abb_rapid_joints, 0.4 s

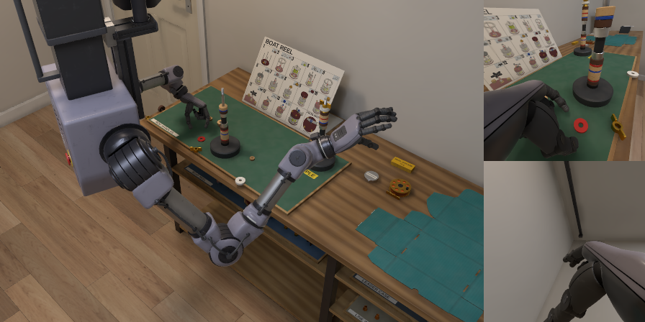R joints 26 14 111 138 30 -136, 684 -318 495, 92 -36 -18, 16 -9 98, 96, tips 15 -12 123, 26 105 124, 5 106 125, -16 106 122, -40 102 103. L joints 9 45 70 86 -69 -29, 449 470 60, -18 -46 -87, -96 28 5, 29, tips 15 -16 124, 23 -77 126, 5 -44 74, -11 -40 66, -27 -38 59. Torso joints 491. Base. Camera -134 -1170 1369, 32 68 -66, 90 -44 -1
T_ROB_R: MoveAbsJ [25.8,14.3,110.5,137.9,30.2,-135.7], vmax, fine, tool0;
T_ROB_R: g_MoveTo 96.0;
T_ROB_R: Set_thumb [15.0,-12.1,123.1];
T_ROB_R: Set_index [25.9,105.5,124.4];
T_ROB_R: Set_middle [5.0,106.4,125.3];
T_ROB_R: Set_ring [-16.1,106.2,121.7];
T_ROB_R: Set_little [-39.7,102.0,103.2];
T_ROB_L: MoveAbsJ [9.5,44.5,70.1,85.9,-69.5,-28.8], vmax, fine, tool0;
T_ROB_L: g_MoveTo 29.3;
T_ROB_L: Set_thumb [14.8,-15.9,124.2];
T_ROB_L: Set_index [23.2,-76.7,125.6];
T_ROB_L: Set_middle [5.0,-43.5,73.8];
T_ROB_L: Set_ring [-11.3,-40.5,65.6];
T_ROB_L: Set_little [-27.1,-37.7,59.1];
Set_torso [490.8];
Set_base [0.0,0.0,0.0];

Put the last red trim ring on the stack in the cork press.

T_ROB_R: MoveAbsJ [25.8,14.4,110.5,138.0,30.2,-135.7], vmax, fine, tool0;
T_ROB_R: Set_index [25.9,105.4,124.4];
T_ROB_R: Set_ring [-16.1,106.2,121.8];
T_ROB_L: MoveAbsJ [8.6,44.1,71.6,85.2,-68.8,-27.7], vmax, fine, tool0;
T_ROB_L: g_MoveTo 29.6;
T_ROB_L: Set_thumb [14.8,-16.0,124.3];
T_ROB_L: Set_index [23.3,-76.8,125.6];
T_ROB_L: Set_middle [5.0,-43.6,73.1];
T_ROB_L: Set_ring [-11.4,-40.5,65.7];
T_ROB_L: Set_little [-27.4,-37.6,58.7];
Set_base [0.0,-0.2,0.0];
